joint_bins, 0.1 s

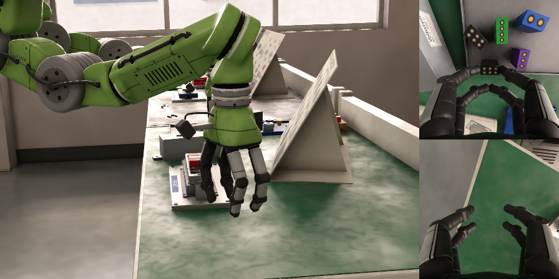R joints 49 -35 91 55 122 146 -24, 316 -470 109, 0 1 -100, -11 99 1, 52, tips 18 -34 147, 18 34 146, -18 34 147, -18 -33 146. L joints 5 20 42 40 45 -126 -69, 609 239 48, 0 0 -100, 33 94 0, 28, tips 19 23 146, 18 -21 146, -18 -6 140, -18 6 140. Torso joints 697. Base. Camera -33 -1210 412, 38 89 -24, 92 -40 -3

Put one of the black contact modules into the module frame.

128 128 128 128 128 128 128 105 128 128 128 128 128 128 128 128 128 128 128 128 125 119 145 127 135 117 154 27 128 128 128 128 128 128 128 127 128 128 129 128 128 128 128 128
